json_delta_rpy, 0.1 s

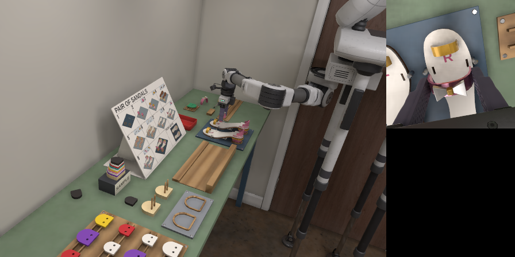R 656 47 68, 0 1 -100, -1 -100 -1, 56. Base. Camera 308 1489 761, 29 -83 -47, -92 -38 11

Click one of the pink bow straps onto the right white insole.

{"arm": {"position": {"x": 1.1, "y": -0.1, "z": -3.4}, "grip": 0.42}}
